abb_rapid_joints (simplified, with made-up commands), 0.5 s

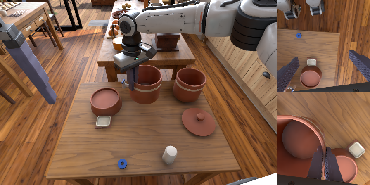R joints 101 17 -111 68 108 -77 23, 560 -105 176, -1 1 -100, -41 91 2, 8. L joints 130 43 -98 111 124 -98 68, 361 169 392, 0 0 -100, 0 100 0, 128. Torso joints 360. Base. Head -15 47. Camera 148 -21 589, 66 -18 -73, -26 -97 0
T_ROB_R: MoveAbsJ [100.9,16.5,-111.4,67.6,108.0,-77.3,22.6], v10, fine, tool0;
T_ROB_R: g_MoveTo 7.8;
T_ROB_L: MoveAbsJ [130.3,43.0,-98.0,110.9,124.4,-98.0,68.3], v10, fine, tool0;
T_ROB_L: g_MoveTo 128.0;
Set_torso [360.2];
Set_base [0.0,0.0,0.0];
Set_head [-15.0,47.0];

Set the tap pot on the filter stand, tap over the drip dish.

T_ROB_R: MoveAbsJ [99.7,11.2,-107.9,62.7,105.1,-80.6,-10.3], v80, fine, tool0;
T_ROB_R: g_MoveTo 0.1;
T_ROB_L: MoveAbsJ [130.4,43.1,-97.9,111.1,124.5,-98.1,68.4], v10, fine, tool0;
Set_torso [359.3];
Set_head [-15.0,46.9];
